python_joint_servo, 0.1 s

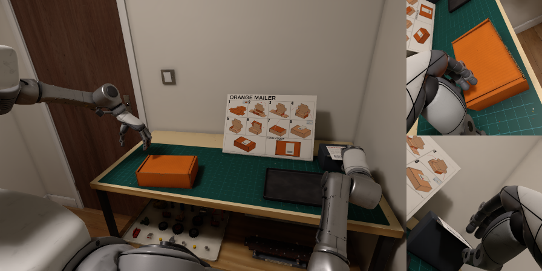R joints 29 37 11 73 44 -19 -21, 819 -615 939, 80 -17 -58, 59 3 81, 24, tips 15 30 134, 25 70 135, 6 71 135, -11 71 131. L joints 107 56 -125 70 -23 54 109, 704 218 997, -5 17 -99, -26 95 17, 81, tips 11 -2 134, 25 -100 136, 7 -100 135, -11 -101 132. Torso joints 655. Base. Camera -42 -355 1419, 86 30 -41, 29 -95 -7
right.servo_j([0.511, 0.654, 0.197, 1.270, 0.772, -0.330, -0.363])
right.gripper.move(0.024)
right.move_thumb(0.015, 0.030, 0.134)
right.move_index(0.025, 0.070, 0.135)
right.move_middle(0.006, 0.071, 0.135)
right.move_ring(-0.011, 0.071, 0.131)
left.servo_j([1.861, 0.980, -2.180, 1.217, -0.409, 0.947, 1.896])
left.gripper.move(0.081)
left.move_thumb(0.011, -0.002, 0.134)
left.move_index(0.025, -0.100, 0.136)
left.move_middle(0.007, -0.100, 0.135)
left.move_ring(-0.011, -0.101, 0.132)
torso.move(0.655)
base.move(0.000, 0.000, 0.000)

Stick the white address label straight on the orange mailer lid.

right.servo_j([0.531, 0.658, 0.173, 1.226, 0.795, -0.302, -0.380])
right.move_thumb(0.016, 0.030, 0.134)
right.move_ring(-0.011, 0.072, 0.132)
left.servo_j([1.860, 0.979, -2.180, 1.215, -0.408, 0.948, 1.895])
left.move_thumb(0.010, -0.002, 0.134)
left.move_index(0.025, -0.099, 0.136)
left.move_middle(0.006, -0.100, 0.135)
base.move(0.000, 0.000, -0.001)
